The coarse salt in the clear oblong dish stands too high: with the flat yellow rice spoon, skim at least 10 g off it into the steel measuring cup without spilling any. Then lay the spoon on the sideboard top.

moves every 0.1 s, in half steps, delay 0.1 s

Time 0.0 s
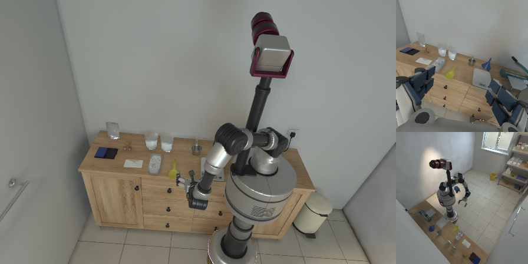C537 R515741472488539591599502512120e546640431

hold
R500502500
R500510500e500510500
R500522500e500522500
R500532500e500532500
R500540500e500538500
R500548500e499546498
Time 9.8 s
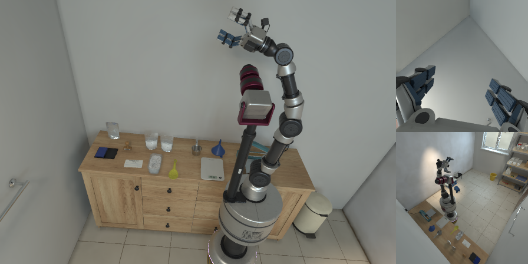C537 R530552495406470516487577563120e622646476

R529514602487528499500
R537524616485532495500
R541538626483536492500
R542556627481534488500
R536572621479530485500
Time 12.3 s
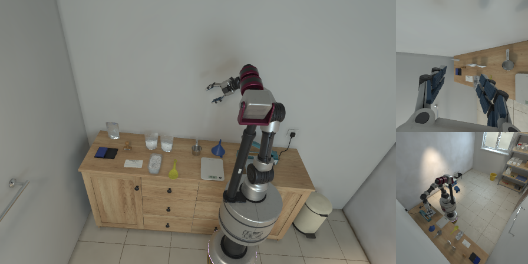C537 R541688597429565527559576474078e606647498

R507644512475502487500
R507642507477502486486
R508642502481500484500
R508644497482500483486
R506644491484500482500
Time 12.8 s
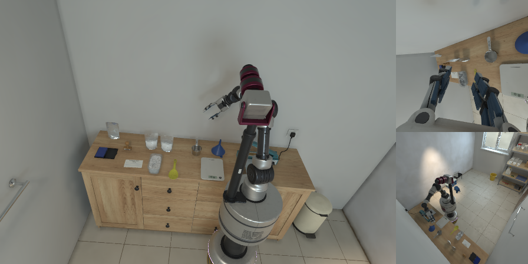C537 R543726599438577513568561459057e602652513

R502640485487498480500
R499642479491494475500
R492640476495492473500
R481640474501486471500
R470634471507482470500
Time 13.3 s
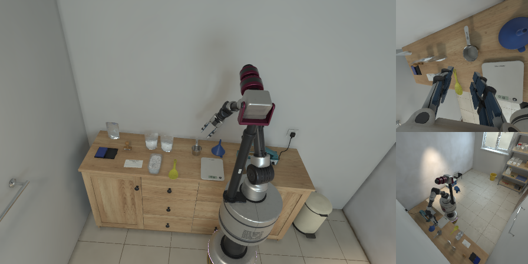C537 R542764594455589502581542458050e595661527

R450624465517476471500
R428610460524472474500
R408586451527472479500
R395566441527474486500
R388544426525480494500
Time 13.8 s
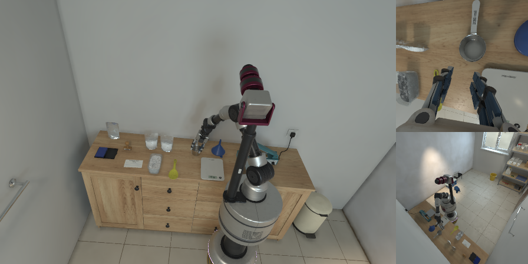C537 R525793584476596511595526484050e576671531

R389530416520484502500
R402518415513488506500
R422510421508490509500
R445504435
R463502452501496506500
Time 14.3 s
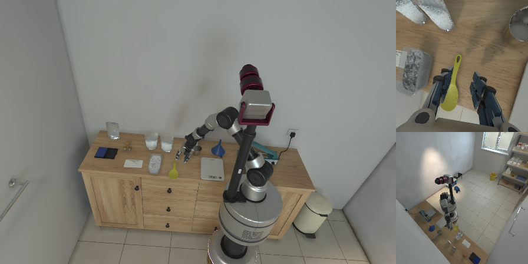C537 R500800563472594521596529500050e559675520

R481500474
hold
hold
hold
R498500501
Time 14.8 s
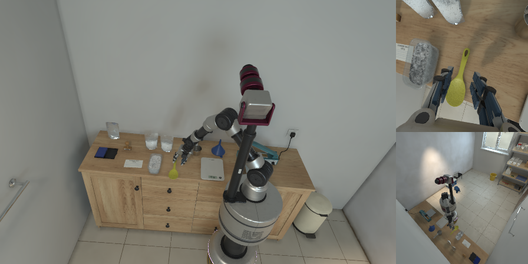C537 R497800558470593521595531501050e556674517

hold
R497506502498500497500
R491514508494500490500
R484528512487500482495
R477540517482500476500
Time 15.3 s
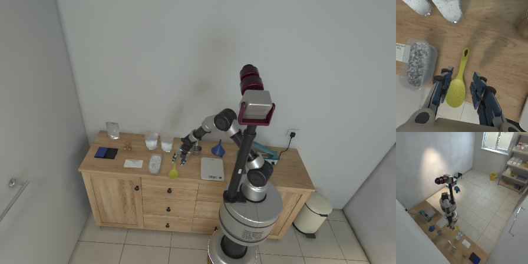C537 R495802559474595518597526500050e555676518

R476548518480500472491
R477548517482498471500
R484544512485498476496
R490536506489500486500
R495526503493500493495
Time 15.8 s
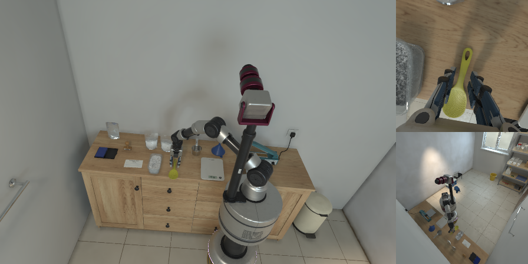C537 R490814563498600502600502499036e545696525

R499518503498500497500
R498512501
R500508500
hold
hold
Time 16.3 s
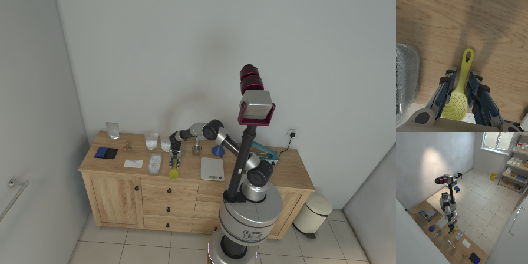C537 R490817564500600500600500498032e543702527

R500506500500500500490
R500506500500500500490
R500506500500500500490
R500506500500500500490
R500506500500500500477
hold
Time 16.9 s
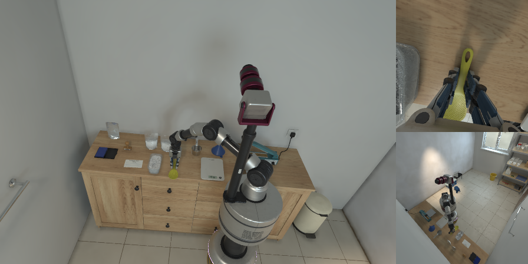C537 R490817564500600500600500498021e543702527

hold
hold
hold
hold
R504496500500504500500
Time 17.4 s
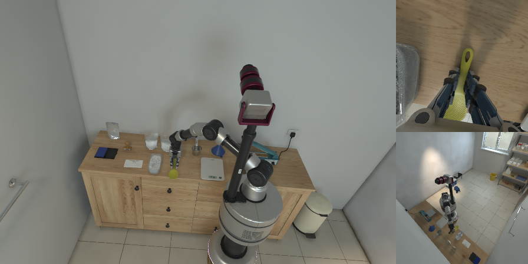C537 R489817564500600500600500498020e543702527

R511486498502510499500
R519466500504520500500
R528452499506528499500
R535444499505538497500
R539448495507546496500
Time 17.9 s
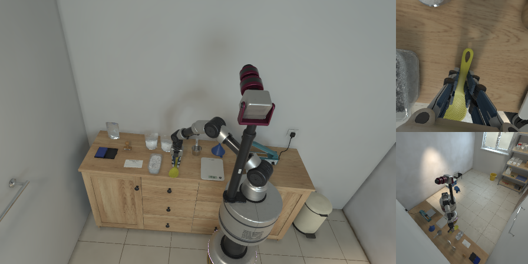C537 R493811564500600503599500485020e545695525

R539454490508550495500
R535460485507550493500
R531464481506552491500
R526468477506552491500
R522472472506552491500
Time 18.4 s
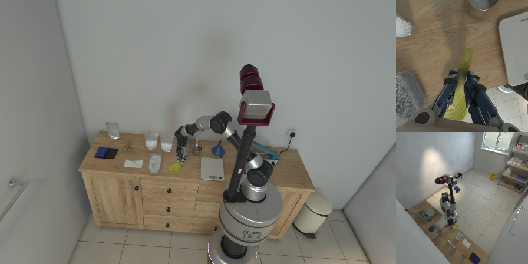C537 R503799561507599508583498444020e551683520

R518474468505552492500
R514478465504552491500
R508480464504552491500
R502482461504550491500
R496482460501550490500
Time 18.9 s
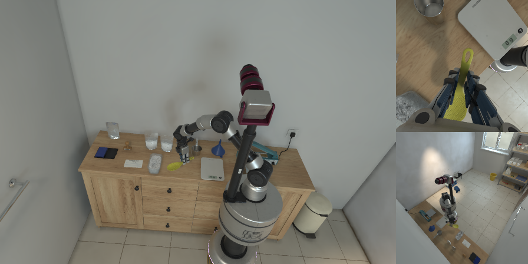C537 R507792552518598506547497412020e551679515

R490484457499552491500
R485486457499552491500
R481488455498552489500
R475488457498552489500
R469488458496552490500
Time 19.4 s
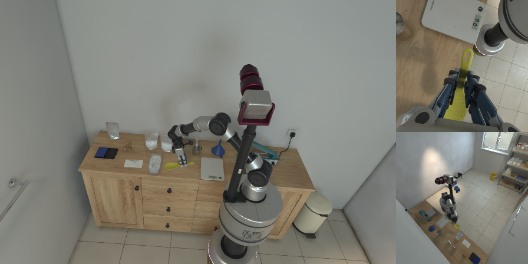C537 R505788542527596498506496400020e547681512

R466490460497550492500
R460490462496550493500
R454492465495550492500
R449492468493552493500
R446494470493552493500
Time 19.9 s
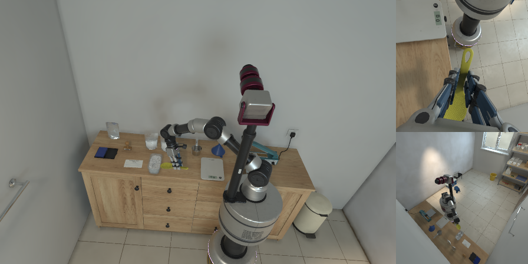C537 R495785530530593479455495411020e542689512

R441494473492552495500
R439496477492552495500
R436498481491552496500
R435498486491552496500
R433500490492552498500
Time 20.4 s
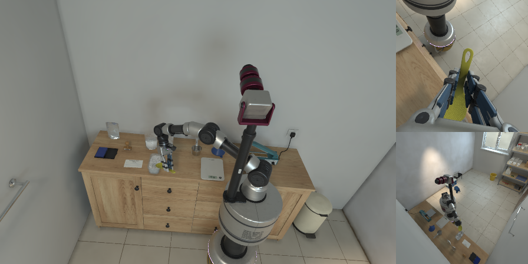C537 R479784523521590461419494442020e536701515

R431502496492552498500
R433506499491550501500
R434508504491550501500
R444510504491546501500
R454512505494538501500
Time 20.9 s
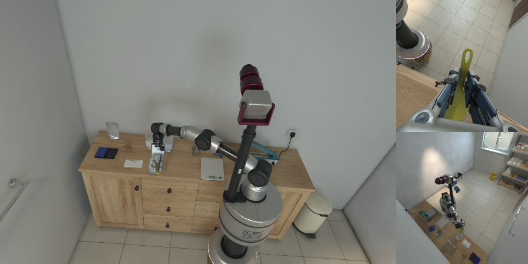C537 R462784522502586448401493485020e533716518

R468510506497526502500
R482508504498516501500
hold
hold
hold
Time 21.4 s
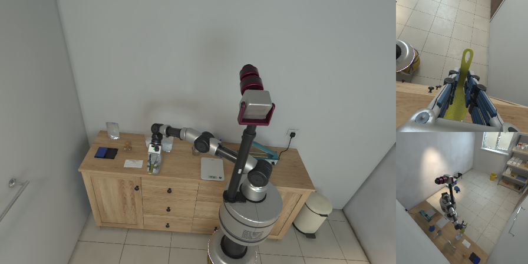C537 R454786523490584446400492506020e533721520

hold
hold
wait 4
R502510515498502504500
R502522529497504507500
R502530537500504507500
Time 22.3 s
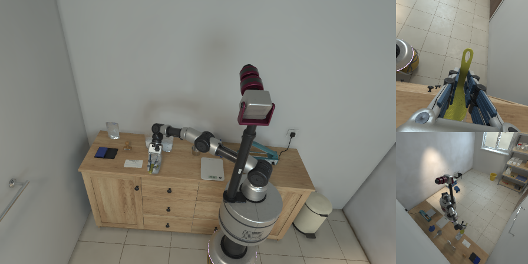C537 R455788525488583446401491507020e533721520

R499532532504504507500
R501532528509502504500
R501528528514500500500
R500524526515500498500
R500520526513500499500
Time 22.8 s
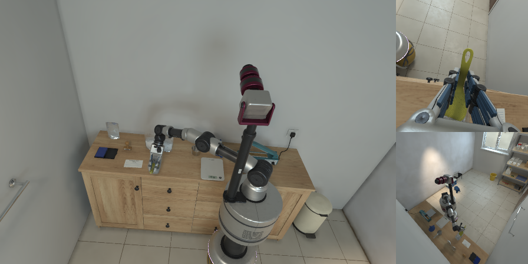C537 R455795532484586451401487508020e534723524

R501514528510502501500
R501508528509502504500
R500504523510500501500
R499502517512498497500
R500504507519498493500
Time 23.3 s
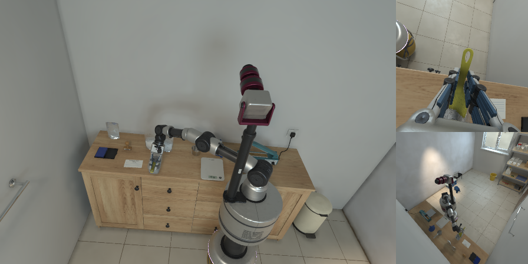C537 R455798539484590460401486507020e535724524

R499504498524496490500
R500504493529496489500
R499506494530498491500
R501504494525496491500
R503504493520494490500
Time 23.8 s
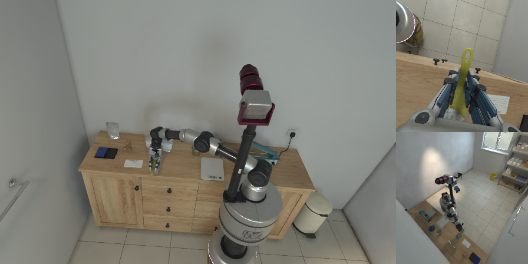C537 R455800539493598482400493502020e532718517

R504504495518492487500
R507504496517490485500
R505502497514492489500
R504500495512494493500
R500494496507498500500
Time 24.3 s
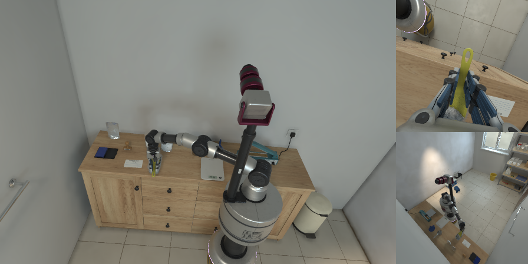C537 R456801538504600496400504495020e529721511

R497490495504504507500
R495486496498508508500
R493486497496508505500
hold
R500498500498502501500
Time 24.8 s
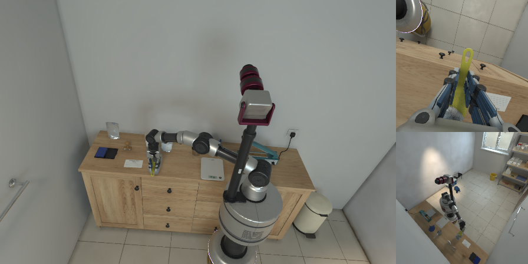C537 R455798537500600497400500499020e530715510

hold
R500498500
hold
hold
hold
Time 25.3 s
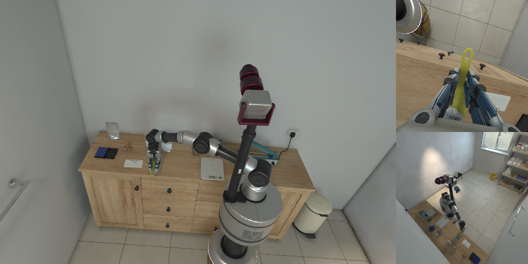C537 R455798537500600496400500499020e530714510

hold
hold
hold
hold
hold
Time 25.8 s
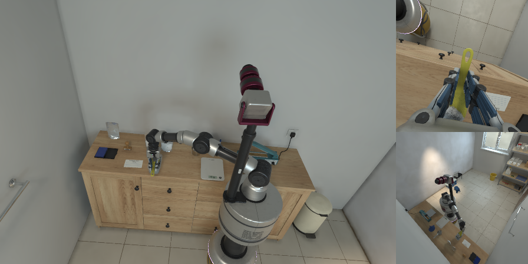C537 R455798537500600496400500499020e530714510

hold
hold
R500498500499502503500
R499496503499504506500
R506494510497508507500
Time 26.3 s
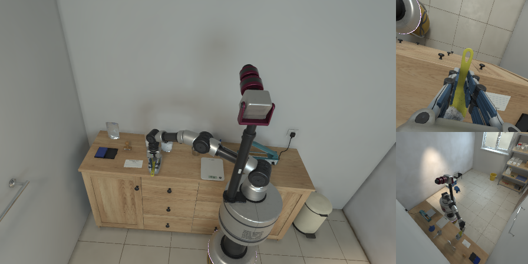C537 R455798537499600496400499500020e530714510

R515494517498514504500
R531496528498518501500
R545498538501522497500
R560500547501526494500
R570502555501528494500
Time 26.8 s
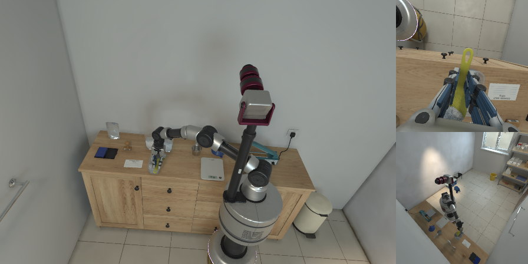C537 R463797544497600496401497515020e534705514

R576504561502528496500
R577504563502528496500
R577502563501528497500
R576502566501528497500
R576504566501528497500
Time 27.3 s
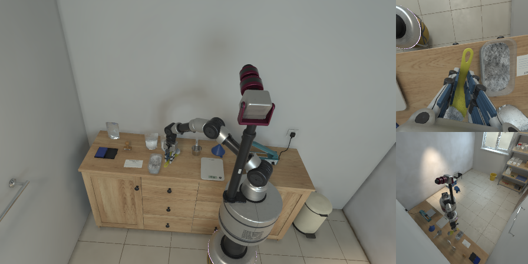C537 R482798560498600497409500540020e543695521

R572506563501526497500
R572508563502526496500
R571508564504526495500
R563508560502524496500
R554508553503522498500
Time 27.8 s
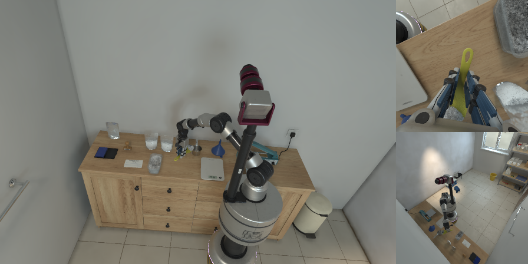C537 R502800577500600498421501561020e552691531

R541508543502520499500
R526504531501516502500
R512500519499510503500
R505496511499506506500
R501492506493502511500
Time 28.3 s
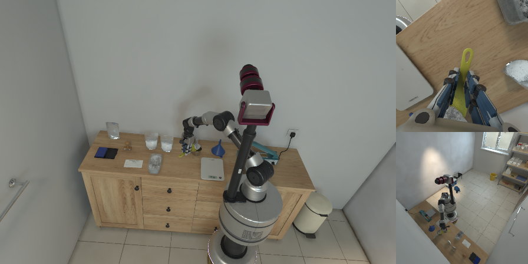C537 R509801585499600499431500572020e557692536

R503488501486500518500
R506484501483500525500
R507480503483500529500
R508476505482500532500
R508474505483500534500
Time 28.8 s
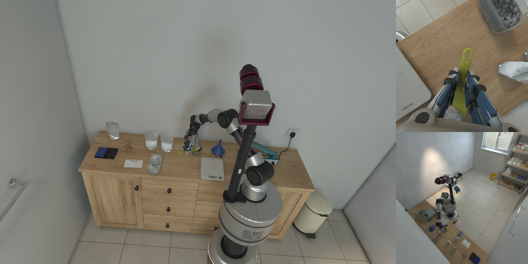C537 R510797586479597486431495573020e564689540

R510472505483500534500
R513472506485500533500
R516472507485500533500
R517474508485500533500
R520476509485500533500
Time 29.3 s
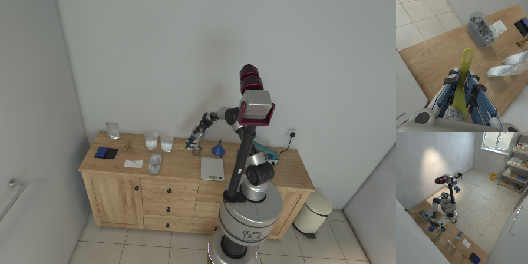C537 R514790588451583474435485574020e575687546

R521478511485500533500
R522480510487500532500
R524482511487498532500
R522486510486498527500
R520490509489500524500
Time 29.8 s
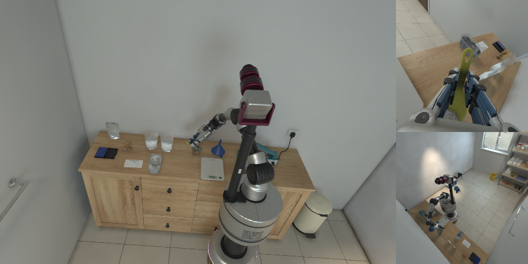C537 R520784591430561464440476576020e584692553

R512494504
hold
R500500500500500500500
hold
hold
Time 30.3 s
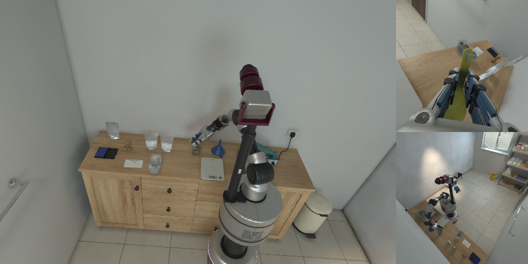C537 R522783591425554462442474577020e588695556

hold
hold
hold
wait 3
R499490498
R497480495502500496500
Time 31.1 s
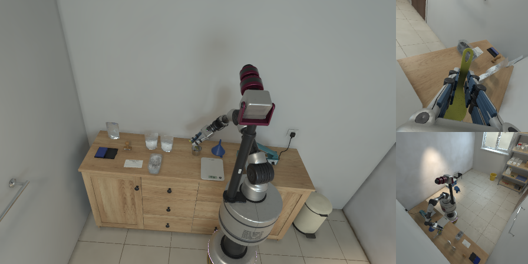C537 R522783591425554462442474577020e588695556

R490464487506500491500
R483454477510500486500
R473460465515500479500
R467476455521500473500
R462496451521500470500
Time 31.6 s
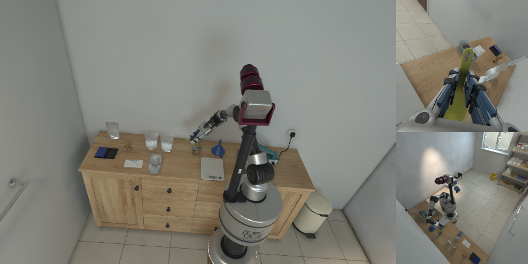C537 R517774586432566468439474575020e585683548

R464510450520500468500
R463526452518502468500
R462536455517504466500
R464544457517506466500
R465550458515506467500
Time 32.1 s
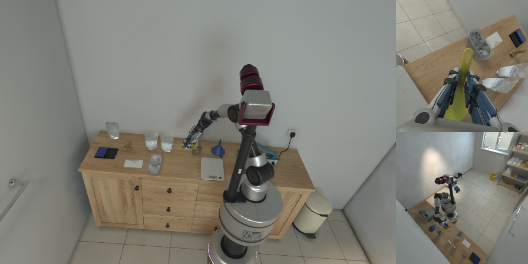C537 R507780573455588482434481572020e575673533

R467558462515506467500
R468566468514508465500
R470576471511508465500
R474586474509508466500
R479590482508508471500
